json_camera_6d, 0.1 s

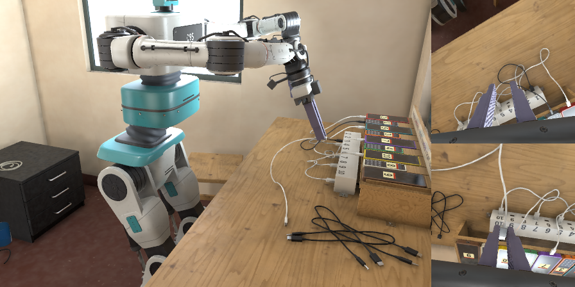R 316 -27 1124, 38 90 19, 37 -34 87, 15. L 303 -189 1394, 17 94 30, 66 -34 67, 30. Base. Camera 557, 0 -93 -37
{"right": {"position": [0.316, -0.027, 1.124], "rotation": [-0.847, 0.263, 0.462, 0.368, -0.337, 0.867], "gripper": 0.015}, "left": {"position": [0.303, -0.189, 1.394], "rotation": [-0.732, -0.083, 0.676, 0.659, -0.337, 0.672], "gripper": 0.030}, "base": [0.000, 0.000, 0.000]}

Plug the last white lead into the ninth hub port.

{"right": {"position": [0.324, 0.030, 1.145], "rotation": [-0.872, 0.196, 0.449, 0.368, -0.343, 0.864], "gripper": 0.000}, "left": {"position": [0.302, -0.188, 1.394], "rotation": [-0.732, -0.084, 0.676, 0.659, -0.337, 0.672], "gripper": 0.030}, "base": [0.000, 0.000, 0.000]}
